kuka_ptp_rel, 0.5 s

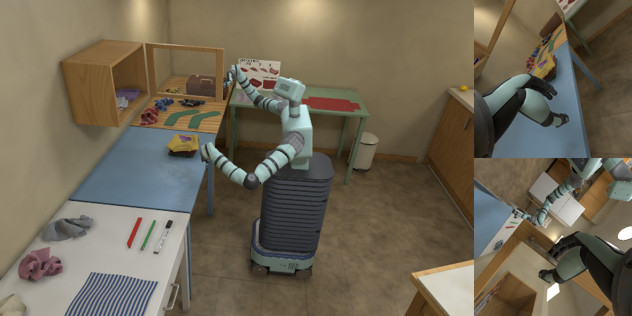R joints 55 63 11 92 151 -92 -87, 524 -277 458, 82 55 -17, -56 83 0, 34, tips 12 16 104, 17 62 105, 4 63 105. L joints 53 55 -29 95 114 -80 -8, 547 181 142, 5 -13 -99, -39 91 -14, 42, tips 12 -12 104, 18 -67 105, 4 -67 105. Torso joints 218. Base. Camera 289 1805 1227, 4 -84 -54, -100 -8 5

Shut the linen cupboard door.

R: PTP_REL {A1 0.64, A2 -0.55, A3 -0.69, A4 -0.62, A5 -0.57, A6 0.04, A7 -0.37}
R: GRIP(27.0)
R: SET_thumb({thumb_x -0.2, thumb_y 5.1, thumb_z 0.0})
R: SET_index({index_x 0.8, index_y -4.8, index_z 0.1})
R: SET_middle({middle_x 0.0, middle_y -4.3, middle_z 0.1})
L: GRIP(42.6)
